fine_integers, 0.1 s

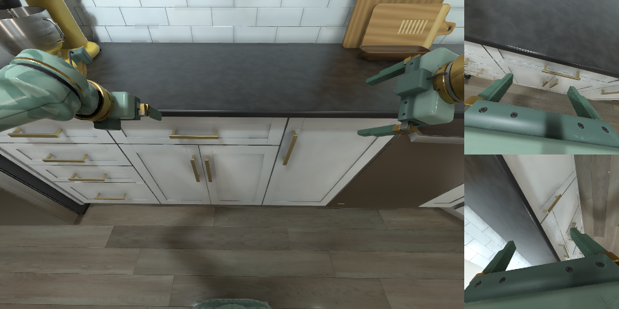R 522 -305 277, 61 24 -76, -79 21 -57, 110. L 557 251 224, 67 -1 -75, -1 -100 1, 110. Base. Head 0 50. Camera 193 0 505, 64 0 -77, 0 -100 0
52244,-30476,27716,-16121,18503,-3111,11000,55715,25051,22369,29209,-43,11157,10984,0,0,0,-1,8733

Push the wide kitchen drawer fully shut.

52272,-30456,27776,-16121,18506,-3131,11000,54831,27571,23815,29336,-35,10844,11000,8,-3,1,-1,8727
